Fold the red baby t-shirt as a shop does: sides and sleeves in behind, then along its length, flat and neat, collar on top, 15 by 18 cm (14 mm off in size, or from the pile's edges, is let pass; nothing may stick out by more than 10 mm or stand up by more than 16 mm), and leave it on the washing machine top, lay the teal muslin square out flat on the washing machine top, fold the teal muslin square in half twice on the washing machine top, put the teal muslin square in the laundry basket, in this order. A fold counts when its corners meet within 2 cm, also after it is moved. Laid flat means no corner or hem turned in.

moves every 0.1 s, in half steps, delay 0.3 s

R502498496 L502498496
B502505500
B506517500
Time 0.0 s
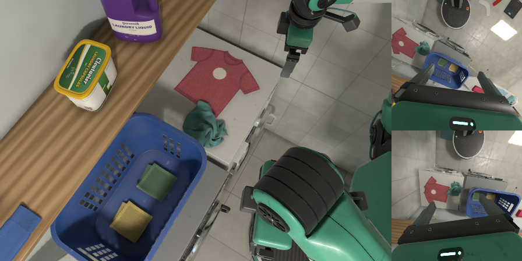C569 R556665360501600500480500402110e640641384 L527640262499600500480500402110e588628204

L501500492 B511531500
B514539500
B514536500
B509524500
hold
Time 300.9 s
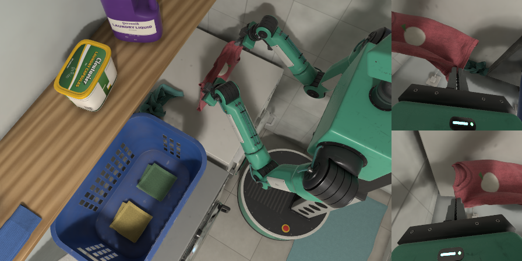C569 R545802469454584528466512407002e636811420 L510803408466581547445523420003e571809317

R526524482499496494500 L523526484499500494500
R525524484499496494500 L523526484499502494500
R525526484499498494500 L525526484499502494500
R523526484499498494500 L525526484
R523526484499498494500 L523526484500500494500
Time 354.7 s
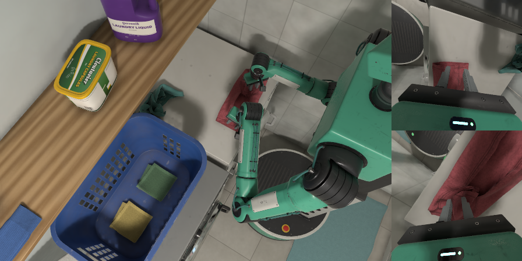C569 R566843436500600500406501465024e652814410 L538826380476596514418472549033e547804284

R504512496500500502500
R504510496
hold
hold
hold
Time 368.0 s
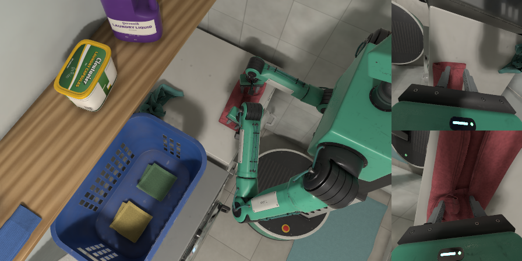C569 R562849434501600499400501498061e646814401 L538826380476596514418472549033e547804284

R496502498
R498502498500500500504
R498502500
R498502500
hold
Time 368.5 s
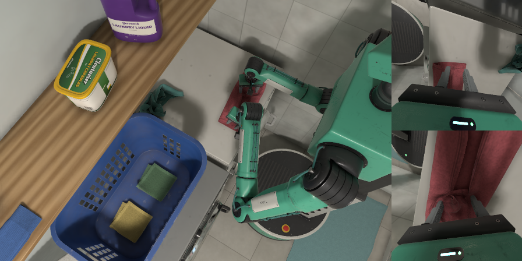C569 R561849434501600499400501498072e645814401 L538826380476596514418472549033e547804284

hold
hold
R502492500
R502484500
R500478498
R502474498502500502496
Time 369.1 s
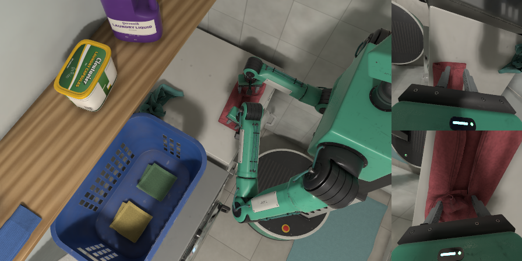C569 R560849434502600499400502498072e644814402 L538826380476596514418472549033e547804284

R502470500502500504500
R504468500504498504492
R508468503505498506500
R512470505505498508494
R513472507505496508500
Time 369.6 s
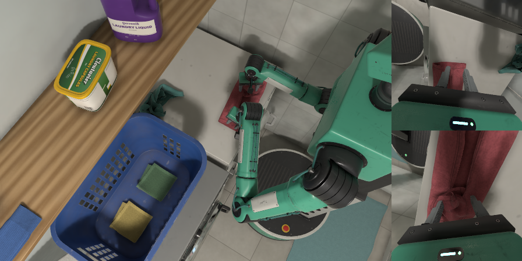C569 R560843434500600500400500498060e644814402 L538826380476596514418472549033e547804284

R513474507505496508496
R513478507503498508500
R513482507503498506500
hold
R504496500
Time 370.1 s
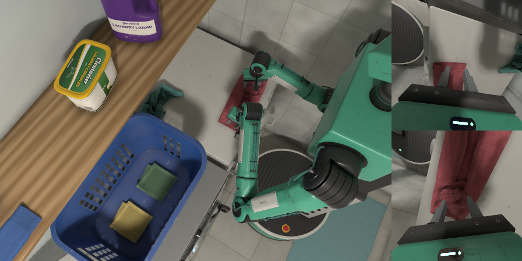C569 R563836436492600505400492495050e649814402 L538826380476596514418472549033e547804284

hold
hold
R504502496498504500492
R506506495494506498482
R509510493492506495500
R509512493494506496488
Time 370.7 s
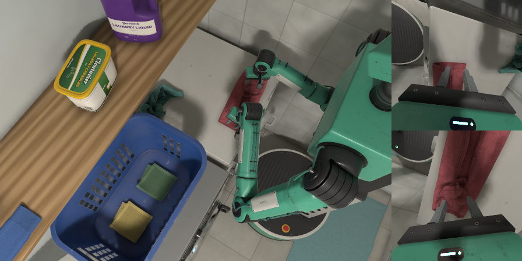C569 R564834437490599506401491494049e650814402 L538826380476596514418472549033e547804284

R507514491492508495500
R507516491492510497491
R505518492492510497500
R502520494492508495500
R500520494494508498500
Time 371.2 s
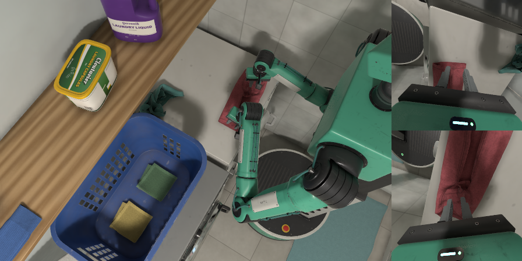C569 R566838435494600499400494502011e649814399 L538826380476596514418472549033e547804284

R499522494496508500500
R497518492498506500500
R495512492498504498503
R491506489
R487504485500502500495
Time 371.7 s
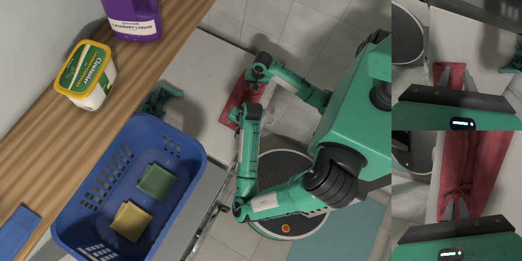C569 R566843434496600494400497509011e648814396 L538826380476596514418472549033e547804284

R485504485
R485502485
R487502487
R489504487
R493504491
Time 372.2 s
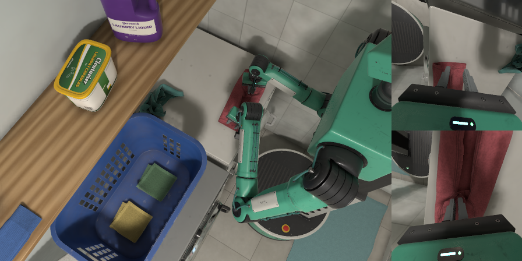C569 R562846430497600494401497511008e645814394 L538826380476596514418472549033e547804284

R495502494
R496500496
hold
hold
hold
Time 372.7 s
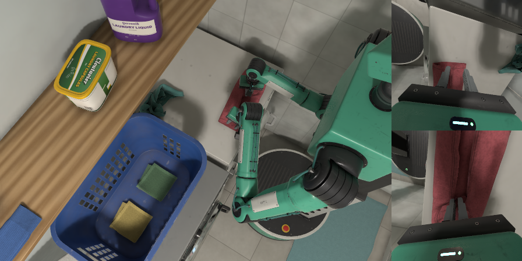C569 R560847428497600494401497511008e644814393 L538826380476596514418472549033e547804284

R502484498500500500505 L510506505496500496500
R502470498500500500507e495500510 L515514511495500490504
R502464500 L518520520493500487500
R504470504502504500514 L518522524493500487504
R509476515504514500500 L520524530493500489500
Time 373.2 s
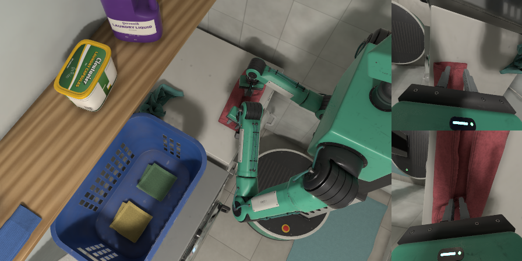C569 R560844428497600494401497511015e643814393 L539828381479597512417476550037e547805286

R516482529506520500514 L519524532493500489503
R522486544506524499500 L517526534493500489500
R528488554506526499511 L515526535495500490503
R526494554504526498500 L517528536495502490500
R524500548504524498509 L517528534495502492500
